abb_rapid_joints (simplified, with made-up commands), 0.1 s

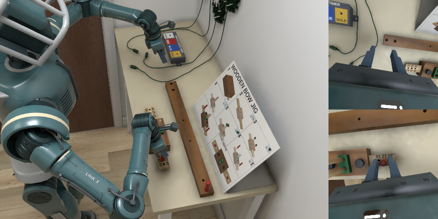R joints 59 41 -76 118 -133 86 66, 439 -125 85, 35 4 -93, 14 -99 1, 26. L joints 74 60 -73 101 -109 79 36, 530 303 176, 34 -3 -94, -8 -100 0, 40. Torso joints 501. Base. Camera 245 -873 1185, 16 65 -75, 98 -21 3
T_ROB_R: MoveAbsJ [59.0,40.7,-76.5,118.2,-132.9,85.9,65.6], v10, fine, tool0;
T_ROB_R: g_MoveTo 26.0;
T_ROB_L: MoveAbsJ [74.4,59.5,-72.9,101.3,-108.7,78.9,36.2], v10, fine, tool0;
T_ROB_L: g_MoveTo 40.3;
Set_torso [501.2];
Set_base [0.0,0.0,0.0];

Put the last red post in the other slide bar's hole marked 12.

T_ROB_R: MoveAbsJ [61.7,43.0,-73.4,117.7,-127.8,86.9,62.6], v300, fine, tool0;
T_ROB_R: g_MoveTo 30.0;
T_ROB_L: MoveAbsJ [74.4,59.5,-72.9,101.2,-108.7,79.0,36.2], v10, fine, tool0;
